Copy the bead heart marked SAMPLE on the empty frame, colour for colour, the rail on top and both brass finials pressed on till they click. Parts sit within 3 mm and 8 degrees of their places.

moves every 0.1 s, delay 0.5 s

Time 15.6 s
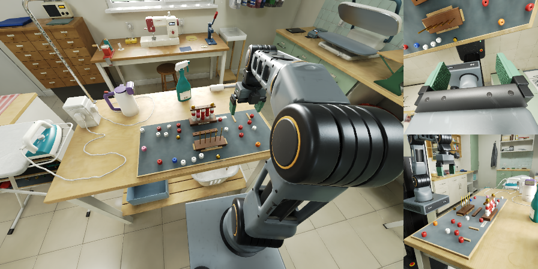C550 R542599363500600499599500516094e537537279

hold
B501500506
B505500520
B510500538
R499500501 B514501552
B515501560
R499500500 B515501560
B514501554
B511501542
B507500525
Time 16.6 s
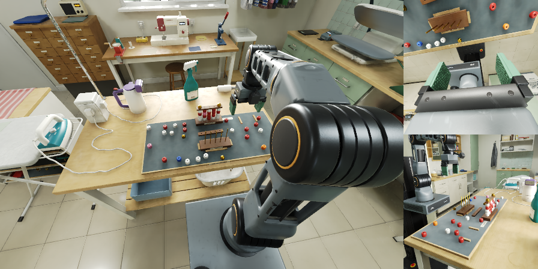C550 R542599363500600499599500516094e538537278

hold
R501500500
hold
hold
hold
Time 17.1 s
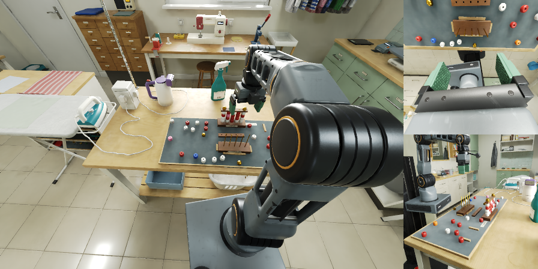C550 R542599363500600499599500516094e538537278

hold
R505505497500495500460
R510510494500489500460
R513515492500481500460
R514519492500473500460
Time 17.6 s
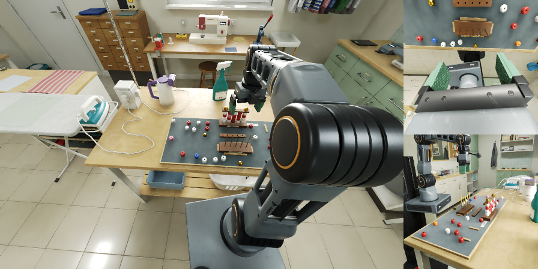C550 R542599363500600499599500516094e537537279

R513521493500469500463
R513522493500468500500
R513522492500467500500
R512522492500468500500
R512523493500470500500
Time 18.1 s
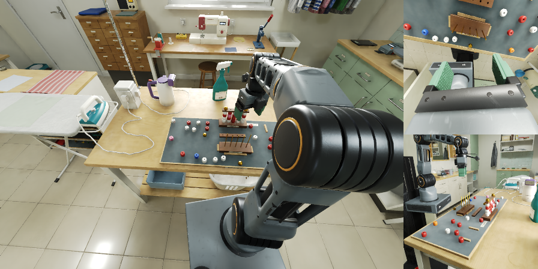C550 R546604361500600499592500538076e537537278

R511523494500474499500
R508522495501485499500
R505520497501495500500
R503514499
R501508500
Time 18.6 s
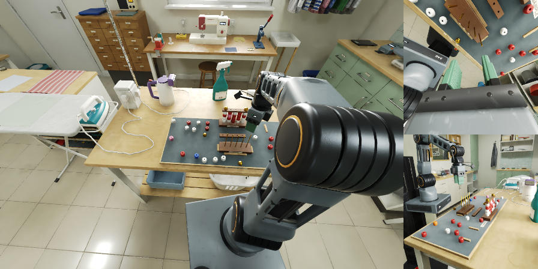C550 R554618356499600499548501587044e538537278

R500504500
hold
R500500500
hold
hold
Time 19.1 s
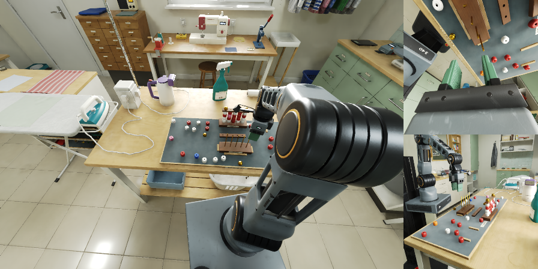C550 R557627354499600500536501593044e539538280

hold
R488505497500499500500
R475512494500497500500
R464522491500493500500
R457531490500489500500
R455536489499488500500
R455537489500487500500
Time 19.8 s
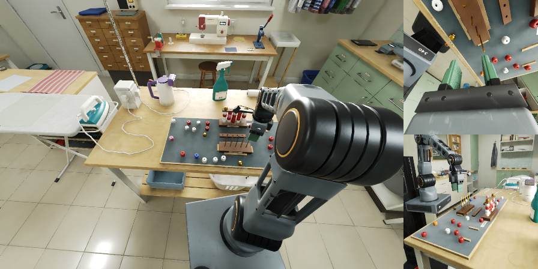C550 R557627354500600500536500593044e539538281

R457536489500488501500
R461534490500490501500
R470528493500494501500
R480520495
R490512497
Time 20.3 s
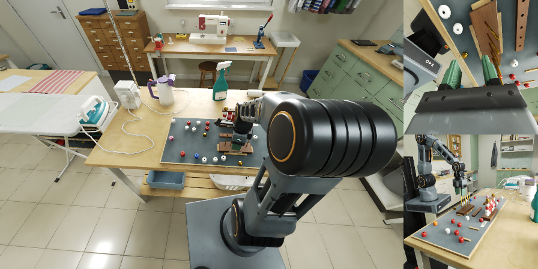C550 R537641349501600499522501598044e537538283

R495507499
hold
R500501500
hold
R500500500
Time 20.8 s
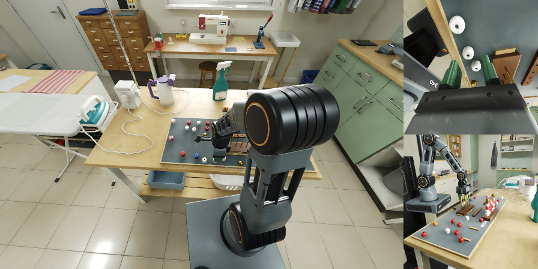C550 R519657344500600499507501600044e531541293

hold
hold
R499509500
R499516500
R499515500
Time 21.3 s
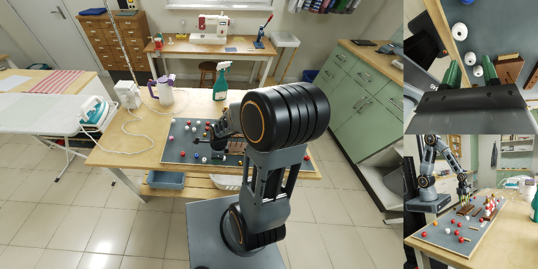C550 R517659344500600499507501600044e530541294

R500510499
R500505499
hold
hold
R500500500500499500460
R500500500500499500460
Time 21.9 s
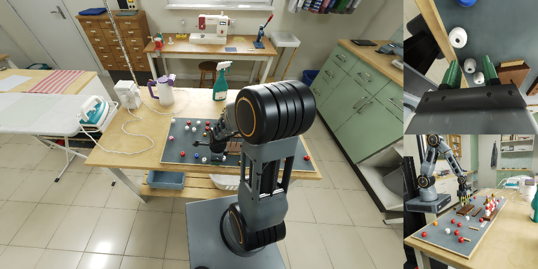C550 R517665344500600499507501600044e529543299

R500500500500500500460
hold
hold
R500500500500500500463
hold
hold
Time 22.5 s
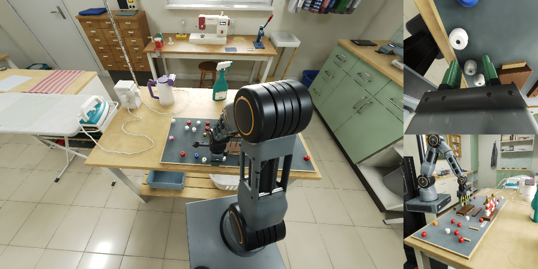C550 R517666344500600499506501600044e529543300

R500497500
R500482500
R501465500
R501452501
R503446504
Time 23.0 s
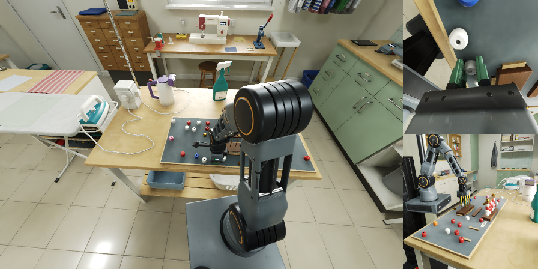C550 R517666344500600499506501600023e529543300

R509446513
R516452522
R522466531
R525480535500500499500
R522492531
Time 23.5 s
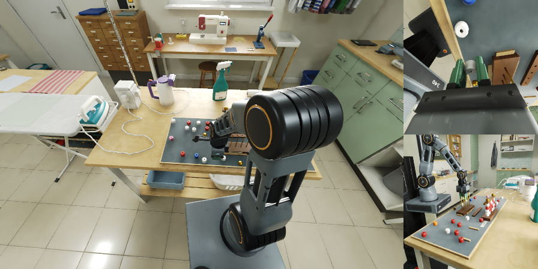C550 R517649345500600500506500600022e533538284

R516501522
R508504512
R503504505
R501503501
hold
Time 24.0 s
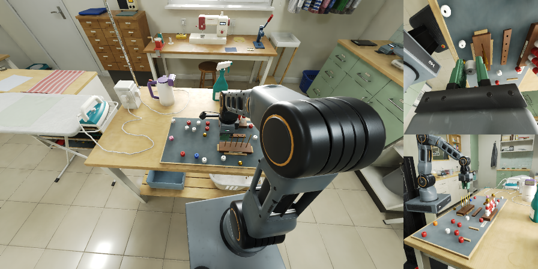C550 R526630357500600499506501600022e535538283

hold
hold
R500504500
R500508500
R500511500
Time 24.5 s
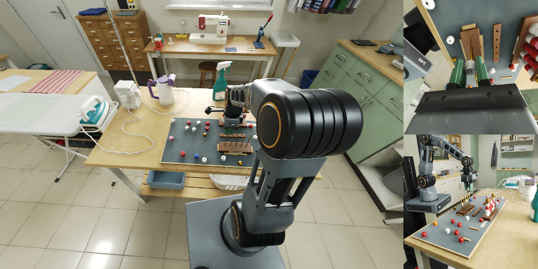C550 R531631364500600499506501600022e535539289

R500513500
R500523501
R500532500
R500531500
R500524500
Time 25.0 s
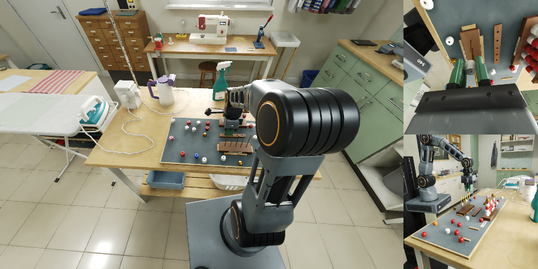C550 R531633363500600499506501600022e535539290

R500513500
R500504500
hold
hold
R500500500500500500522
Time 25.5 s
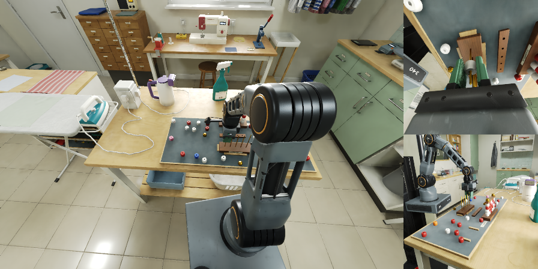C550 R531648363500600499506501600022e535542298

hold
hold
hold
hold
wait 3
R500496500
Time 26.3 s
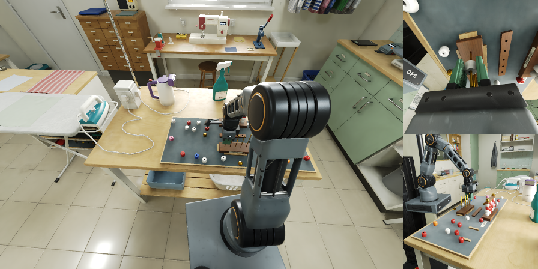C550 R531650363500600499506501600022e535543300

R500481500500499500500
R499465498500498500500
R497456490500493500500
R495457482500488500500
R493475475500488500500
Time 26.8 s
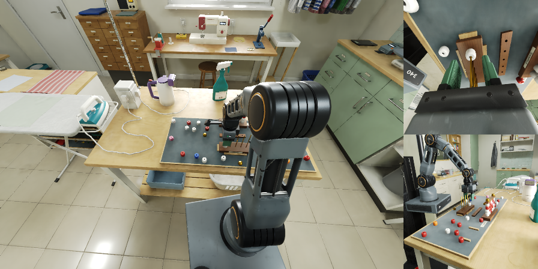C550 R531650363500600499506501600044e535543299

R492499472499489500500
R492525474499487500500
R493544479499486500500
R495551486500486500500
R497548492500488500500
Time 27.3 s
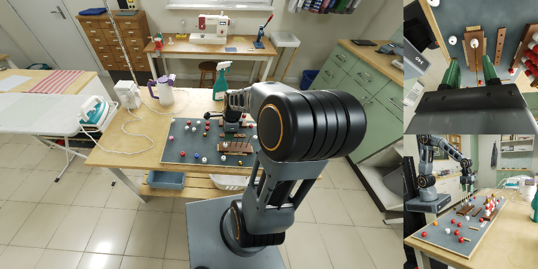C550 R529631359500600500496500600044e535538286

R499537495500493500500
R500525498
R500514500
R500507500
R501503500
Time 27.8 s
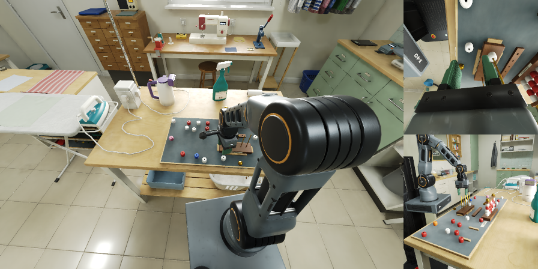C550 R525649346500600499469501595044e534539288

R501502500
R500501500
hold
hold
R500508500
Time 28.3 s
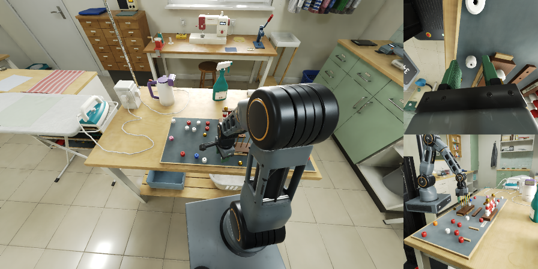C550 R525659346500600499465501594044e533541295

R500515500
R500515500
R500510500
R500505500
R500501500
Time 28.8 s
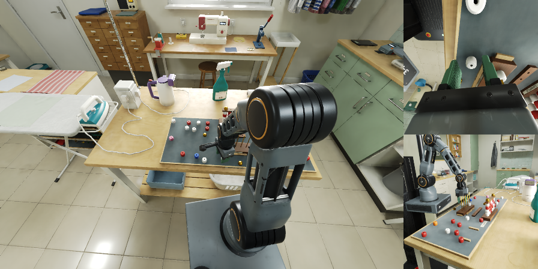C550 R525660346500600500465500594044e533541295

hold
hold
R500500500500500500460
R500500500500500500460
R500500500500500500460
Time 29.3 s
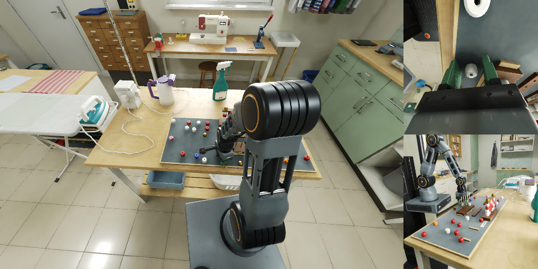C550 R525666345500600499465501594044e532543301

hold
R500500500500500500462
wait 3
R500496500
R500479501500503500500
R501460502500507500500
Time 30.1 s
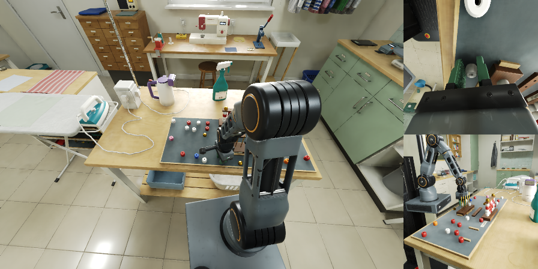C550 R525666345500600499465501594023e532543301

R504446505500513500500
R507441510499519500500
R512445521499522500500
R517455530500521500500
R519476532500514500500
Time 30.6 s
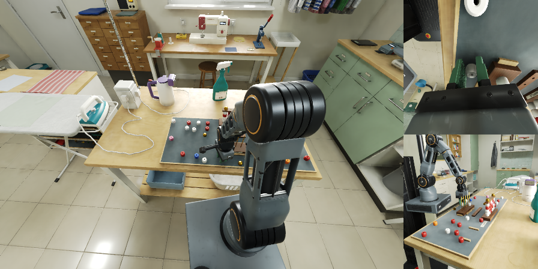C550 R525662346500600500467500594023e533542297

R517495528500507500500
R511505519
R505506509
R501503502
R500501500
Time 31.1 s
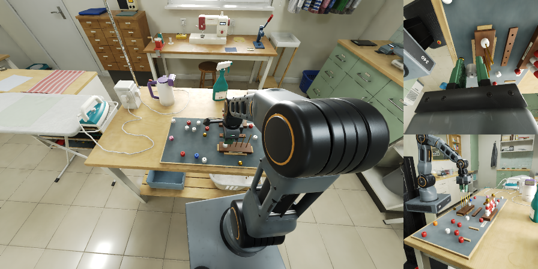C550 R530633355500600500500500600023e536538282

R500501500
hold
hold
R500504500
R499509500
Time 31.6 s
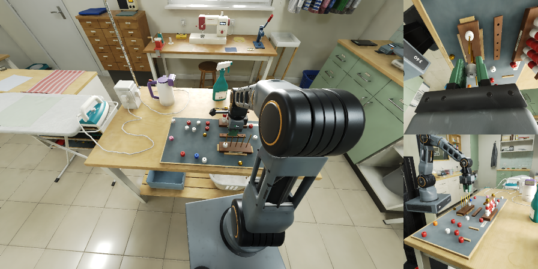C550 R535633363500600500507500600023e536539290

R499511500
R500512500
R501520500
R500528500
R500526501
R500520500
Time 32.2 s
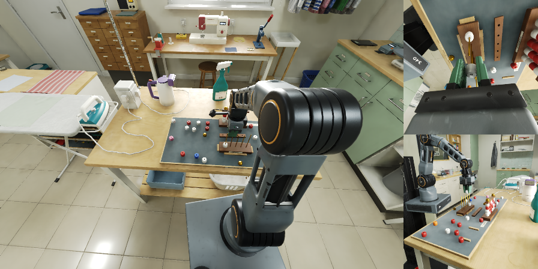C550 R535635363500600500506500600023e536540291

R500511499
hold
hold
hold
R500500500500500500521
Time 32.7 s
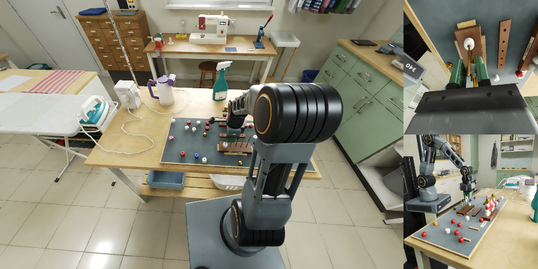C550 R535647363500600499506500600023e536542298

hold
hold
hold
hold
hold
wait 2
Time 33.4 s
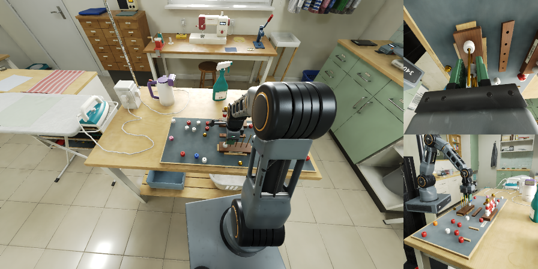C550 R535650363500600500506500600023e536543299

R502497500
R511485501
R522473501
R536470500
R547473500
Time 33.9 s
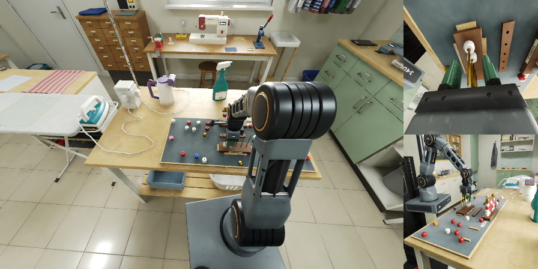C550 R535650363500600500506500600044e536543299

R554479501
R557486501
R558496501
R558505501
R554518500
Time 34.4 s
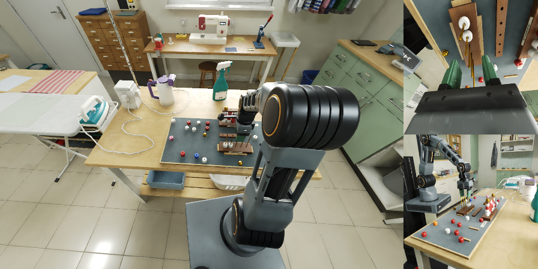C550 R548639363500600500506500600044e539541294

R547531500
R534541501
R521545501
R510539500
R503528500
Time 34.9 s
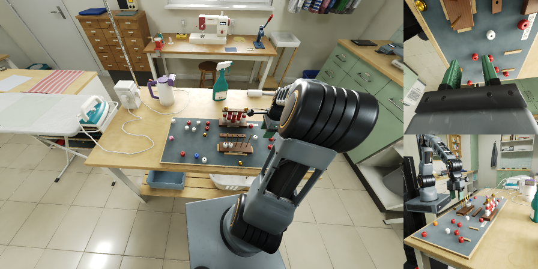C550 R579635364499600500507500600044e547542296

R500516500
R499508500
R499504500
R500502500
hold
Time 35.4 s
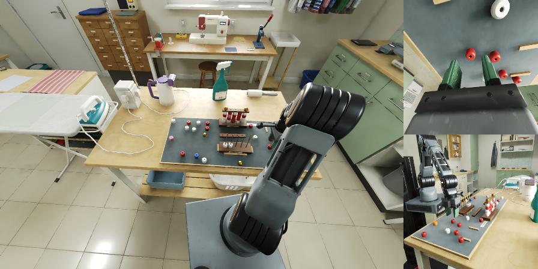C550 R592656364499600500506500600044e559550307

hold
hold
R500508500
R500516500
R500516500
R500510500
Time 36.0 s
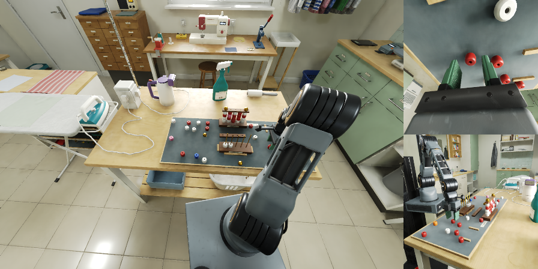C550 R592660364500600500506500600044e560552310

R500505500
hold
hold
hold
R500500500500500500460
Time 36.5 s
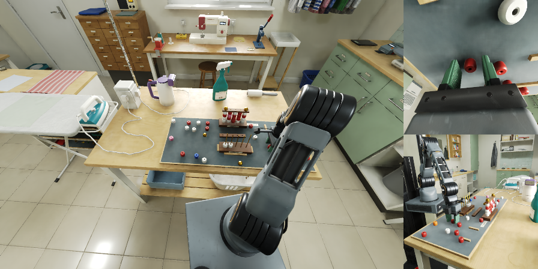C550 R592665364500600500506500600044e562554312

R500500500500500500460
R500500500500500500460
hold
R500500500500500500464
hold
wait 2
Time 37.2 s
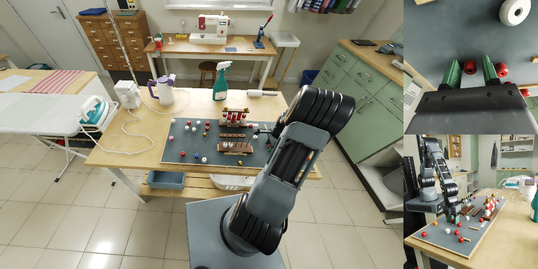C550 R592666364500600500506500600036e562555313

R500489500
R498471500
R493456499
R485448499
R473449499
R462455499
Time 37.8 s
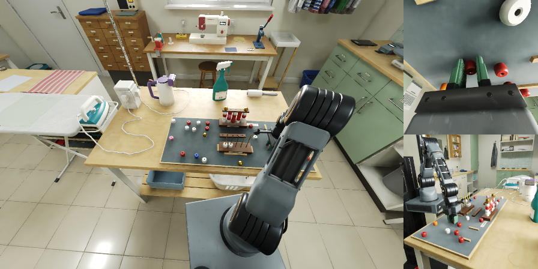C550 R592666364500600500506500600023e562555313

R453465499
R446476498
R443486498
R443494499
R450501499
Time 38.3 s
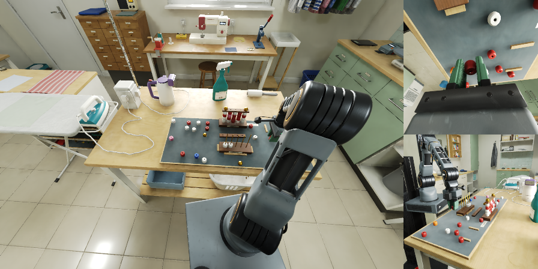C550 R586643364500600500506500600023e553545301

R463506499
R477507499
R488505500
R495503500
R498502500
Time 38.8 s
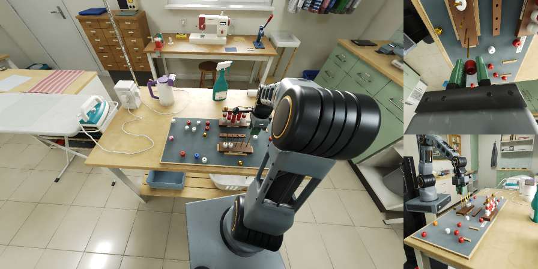C550 R557630363501600500507500600023e541539290

hold
hold
R500505500
R500510500
R500511500
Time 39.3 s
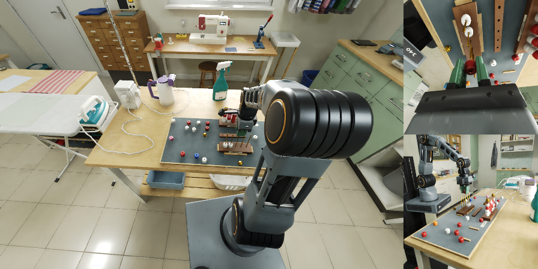C550 R545633363500600500507500600023e538539289

R500512500
R501520501
R500528501
R500527500
R500520499
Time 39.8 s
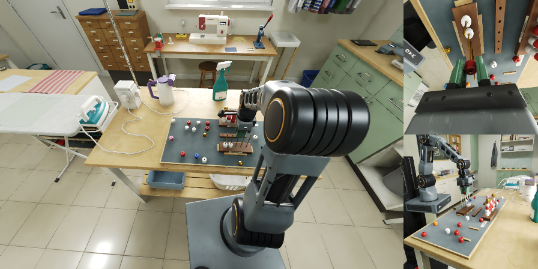C550 R545635363500600500506500600023e538540291

R500510500
R500503500
hold
hold
R500500500500500500522
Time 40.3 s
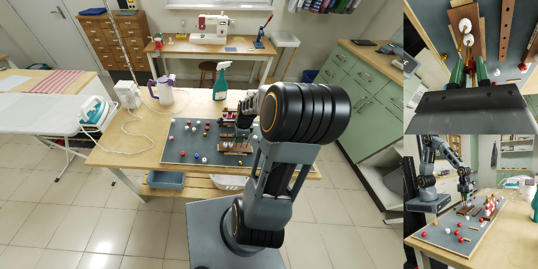C550 R545647363500600499506501600022e539542297

hold
hold
hold
hold
hold
R500497500
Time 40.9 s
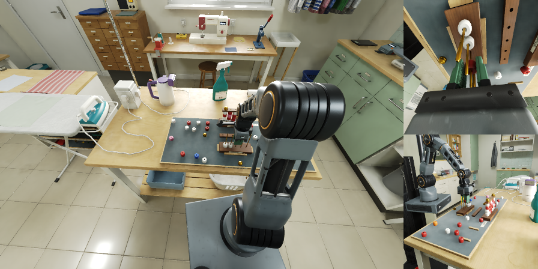C550 R545650363500600500506500600022e539543299

R502481501
R505463503
R517457509
R530461517
R542478524
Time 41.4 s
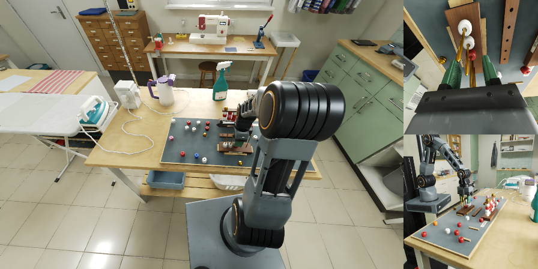C550 R545650362500600500506500600044e539543299

R548498527499500500500
R547519526
R540536522
R527547515
R515551509
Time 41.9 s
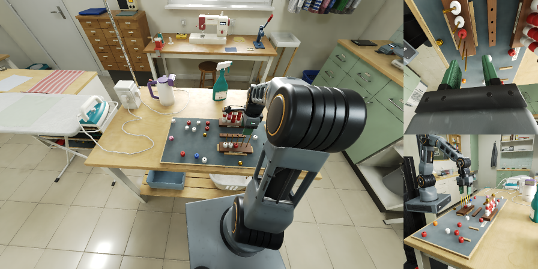C550 R557631370500600500506500600044e542541295

R507543503
R502531501
R500519500
R500510500
R500504500
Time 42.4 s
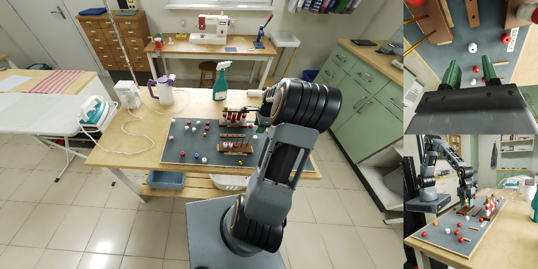C550 R574647379499600499506501600044e550549310

R500502500
hold
hold
hold
R500509499
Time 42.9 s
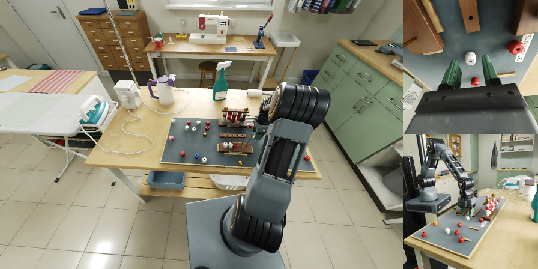C550 R575659380500600499506501600044e554555317

R500516499
R500515500
R500510500
R500505500
hold
hold
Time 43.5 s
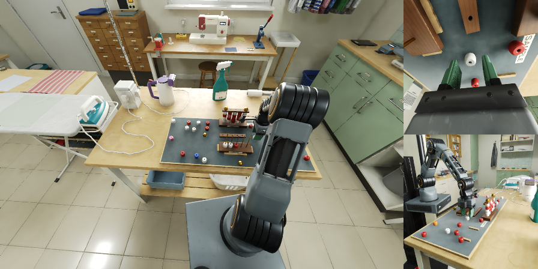C550 R575661380500600499506501600044e554556318

R500500500500500500460
R500500500500500500460
R500500500500500500460
hold
R500500500500500500464
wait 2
